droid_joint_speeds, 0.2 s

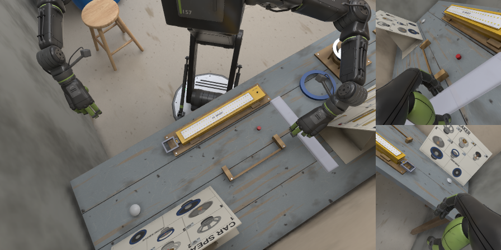R joints 69 77 -73 103 99 -53 -24, 460 -332 156, -1 0 -100, 71 70 0, 42, tips 15 18 124, 23 75 125, 6 75 125, -10 41 66, -21 39 60. L joints -34 63 27 103 96 -61 -55, 335 439 50, 1 -1 -100, -70 72 -2, 42, tips 15 -13 124, 23 -70 125, 6 -70 125, -10 -41 57, -22 -41 52. Torso joints 458. Base. Camera 743 180 951, -34 -17 -93, -25 96 -8

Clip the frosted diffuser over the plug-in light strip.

[0.00, 0.00, 0.00, 0.00, 0.00, 0.00, 0.00, 0.56, 0.000, 0.000, 0.000, 0.000, 0.000, 0.000, 0.000, 0.000, 0.000, 0.000, 0.000, 0.000, 0.000, 0.000, 0.000, 0.07, 0.07, -0.06, 0.02, 0.03, -0.02, 0.03, 0.72, 0.000, 0.000, 0.000, 0.000, 0.000, 0.000, 0.000, 0.000, 0.000, 0.000, 0.000, 0.000, 0.000, 0.000, 0.000, 0.000, 0.000, 0.000, 0.00]
